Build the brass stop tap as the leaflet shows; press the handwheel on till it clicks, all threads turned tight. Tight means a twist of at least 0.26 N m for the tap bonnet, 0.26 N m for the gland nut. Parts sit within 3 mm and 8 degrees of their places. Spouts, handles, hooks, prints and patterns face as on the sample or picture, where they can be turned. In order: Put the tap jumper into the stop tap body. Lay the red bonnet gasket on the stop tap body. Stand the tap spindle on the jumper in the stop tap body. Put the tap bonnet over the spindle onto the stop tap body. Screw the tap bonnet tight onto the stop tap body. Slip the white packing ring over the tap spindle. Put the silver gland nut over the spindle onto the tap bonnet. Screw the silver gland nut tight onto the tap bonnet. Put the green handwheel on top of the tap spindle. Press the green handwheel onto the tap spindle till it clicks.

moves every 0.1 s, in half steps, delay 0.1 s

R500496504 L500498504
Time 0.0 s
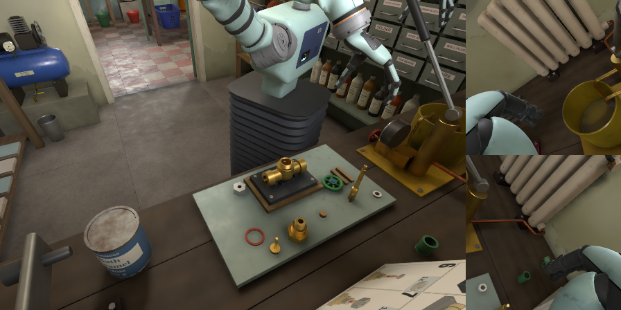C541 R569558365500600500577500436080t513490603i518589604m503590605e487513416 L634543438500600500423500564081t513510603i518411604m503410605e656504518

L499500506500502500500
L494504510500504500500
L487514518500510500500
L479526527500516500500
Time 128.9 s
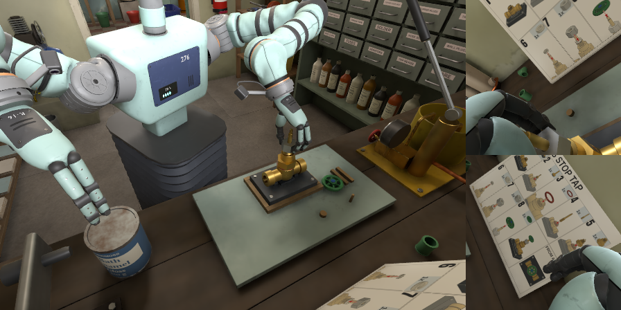C541 R453558300500600500577500436080t513490603i518589604m503590605e371513352 L535590362500600501445500583026t513480605i520442605m505440605e560543447

L498498503499608502500e532578551
L500498504500608500500i499509497
L500498504500608500500
L498498503500608500500
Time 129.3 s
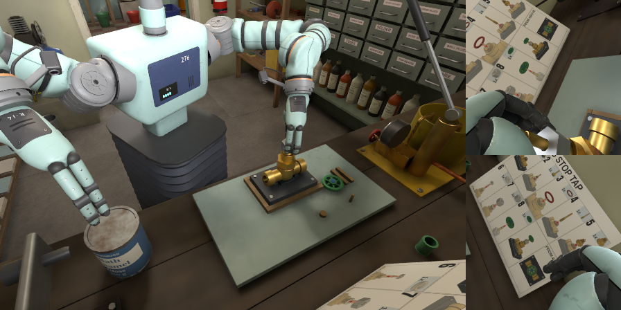C541 R453558300500600500577500436080t513490603i518589604m503590605e371513352 L535590362500600501524499597025t513479604i520442605m504441605e565558453

L498496503498608499500
L498496503498610499500
L498496503500610500500
L498496503500608500500
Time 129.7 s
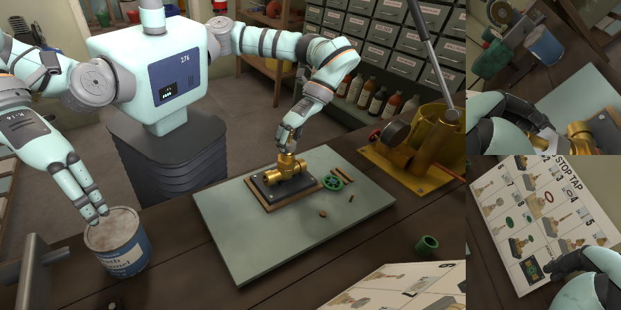C541 R453558300500600500577500436080t513490603i518589604m503590605e371513352 L535590362500600500588500548025t513479604i520442605m504441605e560563441

L498496503500600500500
L500496504498564499500
hold
L499496506
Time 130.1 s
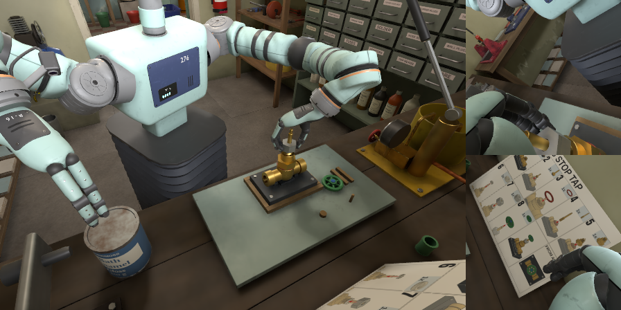C541 R453558300500600500577500436080t513490603i518589604m503590605e371513352 L535590362499600499600501501025t513479604i520442605m504441605e553561431

hold
L500496504501500498500t501488497i499507499m501505498
Lt501496500i500502500m500502500
L500496504501502498500t500501500i500499500m500499500
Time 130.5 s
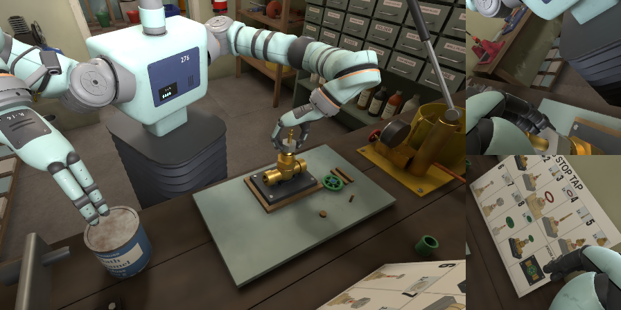C541 R453558300500600500577500436080t513490603i518589604m503590605e371513352 L535590362500600500600500501026t513480604i520442605m505441605e553561430

Lt500501500i500499500
L500498504500496500500t500501500i500498500m500498500
L500498504500460500500t500502500i500498500m500498500
L500496504500422500500t500506500i500494500m500494500
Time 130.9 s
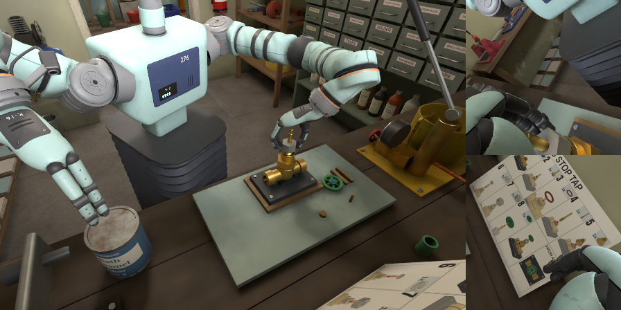C541 R453558300500600500577500436080t513490603i518589604m503590605e371513352 L535590362501600501599499513031t513483605i520440605m505439605e555561433

L500496507498406499500t500508500i500493500m500494500
L501496506497402501500
L498496503497402501500t500503500m501498500
L497498501499402502500
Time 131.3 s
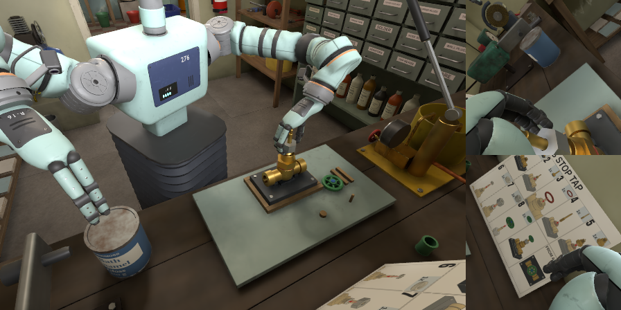C541 R453558300500600500577500436080t513490603i518589604m503590605e371513352 L535590363501600501565499576044t512490605i521433605m505433605e563562448

L497498501499402502500t500499500
L498496503497404501500e505458522
L498496503497404501500
L498496503499402502500
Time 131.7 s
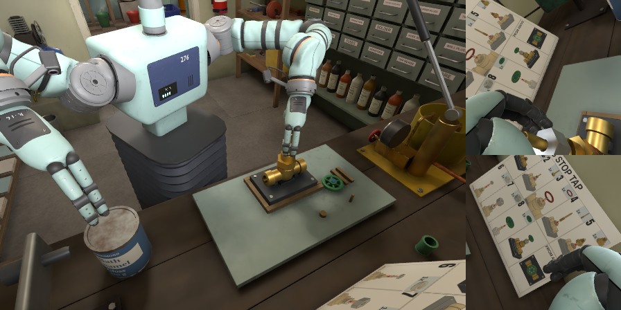C541 R453558300500600500577500436080t513490603i518589604m503590605e371512352 L535591362501600500496500600044t512489605i520433605m505433605e564552453

L499496502499402502500
L499496502500402500500
L499496502500402500500
L499496502500402500500
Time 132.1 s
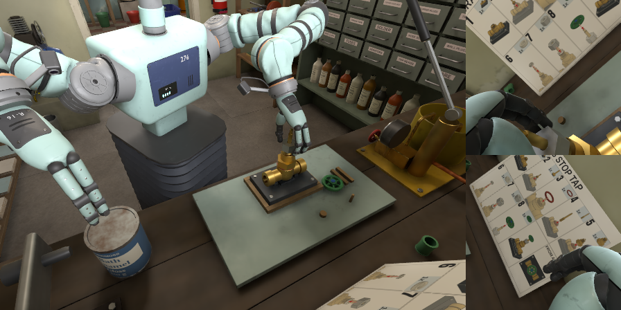C541 R453558300500600500577500436080t513490603i518589604m503590605e371512351 L535591362500600500430500571043t513489605i520433605m505433605e557538443

L501496503500402500500
L501496503501402498500t500497500i500503500m500503500
L498496503501402498500t500495500i500505500m500505500
L498496503500408500500t500495500m500505500
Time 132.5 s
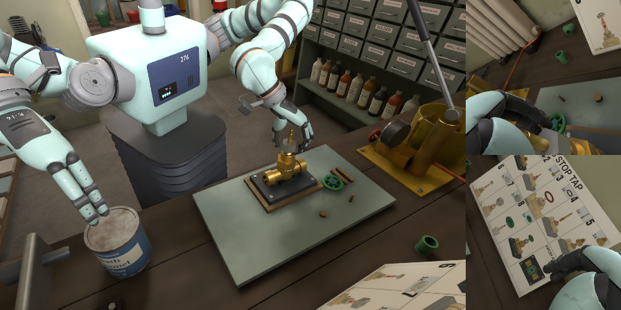C541 R453558300500600500577500436080t513490603i518589604m503590605e371512352 L535591362500600500400500505039t513487605i520435605m505435605e541525429

L498496503500444500500t500495500i499505500m500505500
Lt500496500i500505500m500505500
Lt500496500i500505500m500505500
L501496503500502500500t500495500i500505500m500501500
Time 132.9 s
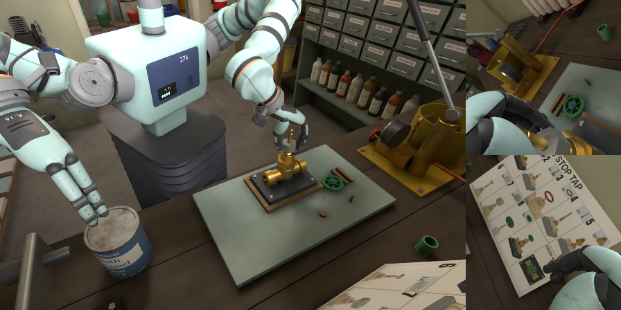C541 R453558300500600500577500436080t513490603i518589604m503590605e371512352 L535590362500600500402500480029t513482605i520441605m505441606e535522425

L499496502500504500500t500498500i500501500m500501500
L498496503500512500500t501492498i499502499m500503498
L498498503500548500500t501486496i499505498m500507497
L501498503500586500500t501483496i499509498m500509497
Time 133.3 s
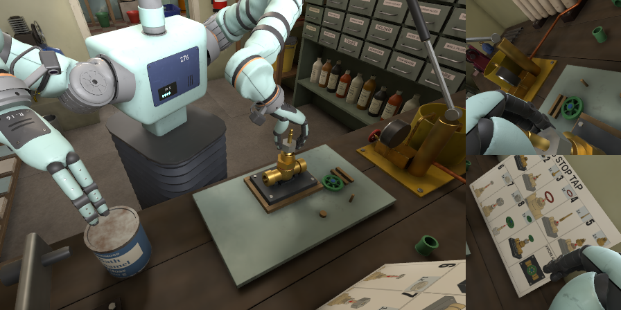C541 R453558300500600500577500436080t513490603i518589604m503590605e371512352 L535591362501600500400501497026t513480604i520441605m505441605e539524428

L501496503499604502500t501486496
L501496503499608502500
L499498502500608500500
L498498503500608500500
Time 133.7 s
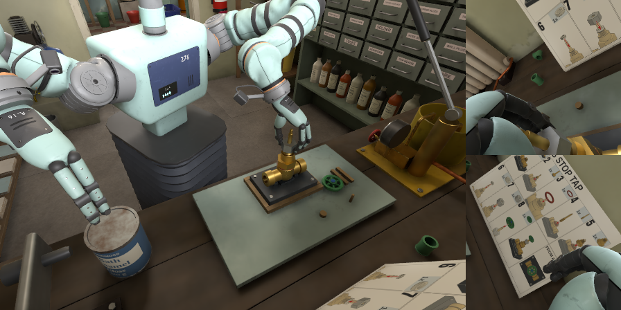C541 R454558300500600500577500436080t513490603i518589604m503590605e371513351 L535591362500600500429500571025t513480604i520442605m506442605e557537443

L498496503500608500500t502485496
L498496503500608500500
L498498503500608500500
L498498503500608500500
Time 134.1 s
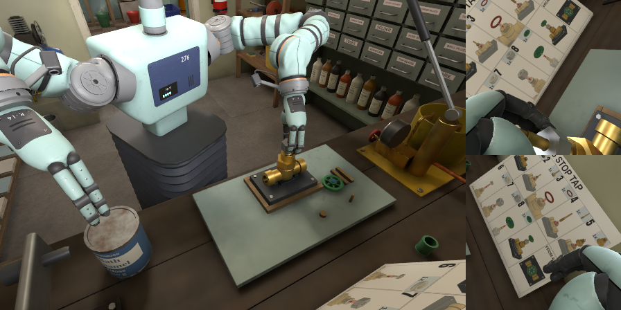C541 R453558300500600500577500436080t513490603i518589604m503590605e371512352 L535591362500600501503499600025t513480604i521442605m506442605e564552454

L498496503500608500500
L498498503500608500500
L498498503500608500500
L497496505498610499500
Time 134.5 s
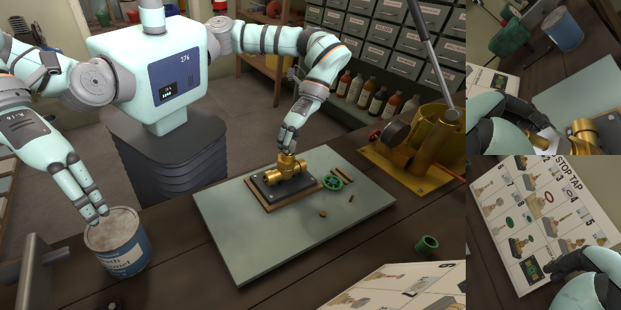C541 R453558300500600500577500436080t513490603i518589604m503590605e371512352 L535591362500600501575500566025t513480604i521442605m505442605e562561446

L497496505498610499500
L497496505500600500500
L499496506500562500500
L499496506499522497500
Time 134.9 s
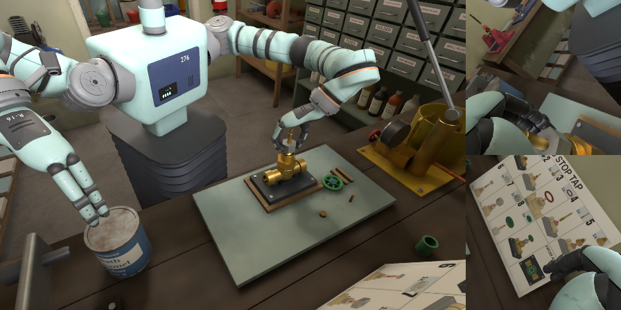C541 R453558299500600500577500436080t513490603i518589604m503590605e371512352 L535591362499600500600501503025t513480604i520442605m505442605e553560431

hold
hold
L499496506501500498500t501489497i499506498m500505498
Lt501496499i500502499m500502499
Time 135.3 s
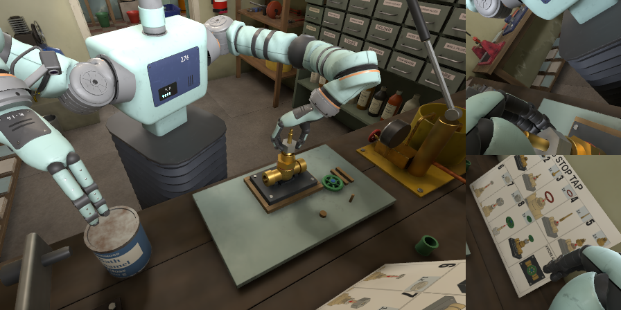C541 R453558300500600500577500436080t513490603i518589604m503590605e371512352 L535591362499600499600501501026t512480604i520443605m505442605e553560431

L499496506501502498500t500501500i500499500m500499500
L501496506501494498500i500498500m500498500
L500496504501458498500t500501500i500498500m500498500
L500498504501422498500t501502500i500497500m500498500
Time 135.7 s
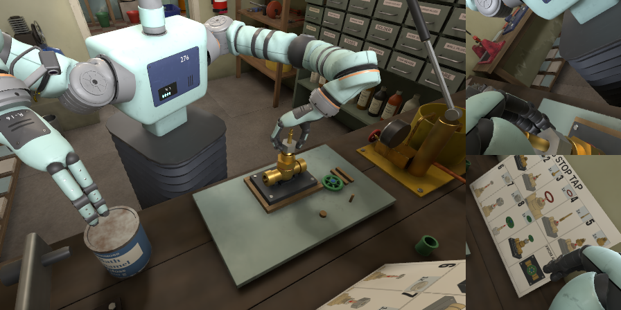C541 R453558300500600500577500436080t513490603i518589604m503590605e371512352 L535591362500600500599500513030t511483604i521441605m505440605e555560433

L501496506500406500500t501505500i500493500m500494500
L500496507497402501500t502507500i500492500m500493500
L500496504498400499500t501505500
L499496502500400500500t500502500
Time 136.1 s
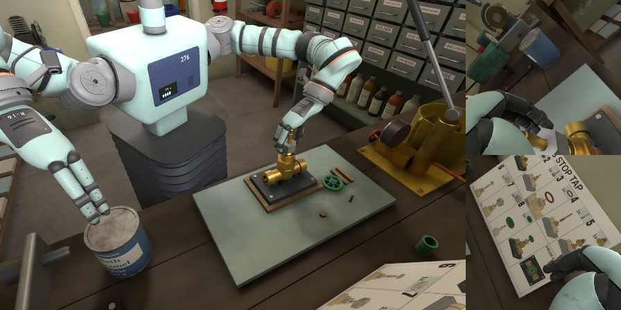C541 R453558300500600500577500436080t513490603i518589604m503590605e371512352 L535591363501600501565499576043t513489604i521433605m505434605e563560449

L497498501497402501500
L496498502497404501500
L498496503499404502500
L500496504499402502500
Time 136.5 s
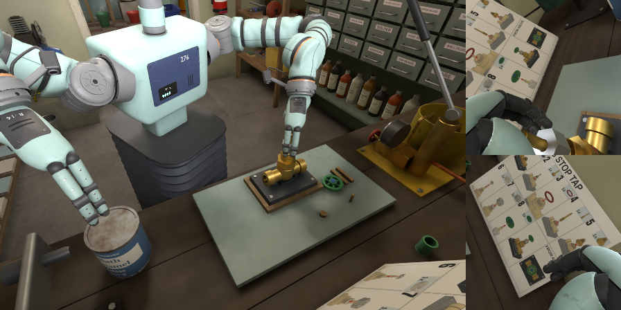C541 R453558300500600500577500436080t513490603i518589604m503590605e371512351 L535591362500600501496499600044t513489604i521432605m505433605e564549454

L498496503498402499500
L499496502500402500500
L499496502500402500500
L499496502500402500500
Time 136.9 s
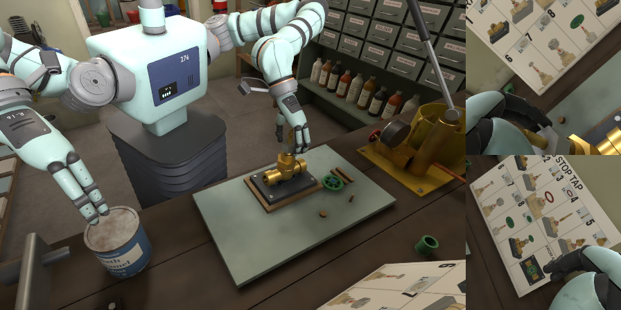C541 R453558300500600500577500436080t513490603i518589604m503590605e371512351 L535591363500600500430500571044t513489604i521432605m505433605e556535444

L499496502500402500500
L498496503501402498500t500496500i499503500m500503500
L498496503501402498500t500494500i499505500m500505500
L498496503500408500500m500505500
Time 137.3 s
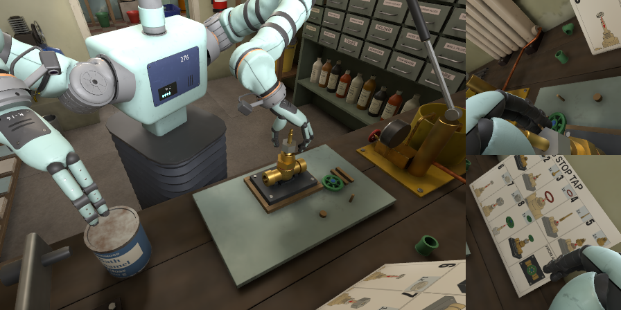C541 R453558300500600500577500436080t513490603i518589604m503590605e371512352 L535591362500600500400500505039t513486604i520435605m505435605e540523429

L498496503500444500500t500496500i500505500m500505500e443480462
Lt500496500i500505500m500505500
Lm500505500e489494495
Lt500501500i500504500m500505500
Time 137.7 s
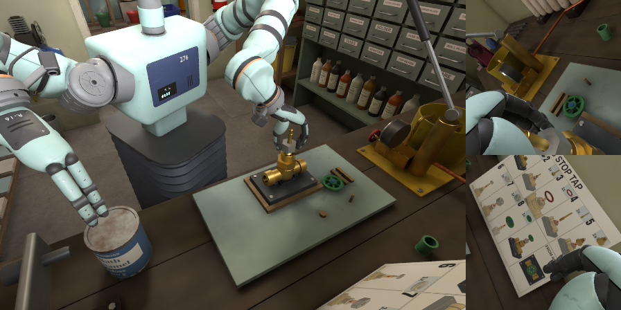C541 R453558300500600500577500436080t513490603i518589604m503590605e371512352 L535591362500600500402500480030t513483604i520440605m505441605e533519425

L499496502500504500500i500505500m500501500
L499498502500512500500t500496500i500501500m500501500
L498498503500548500500t501489498i500503499m500504498
L498498503500586500500t501485497i499505498m500507497
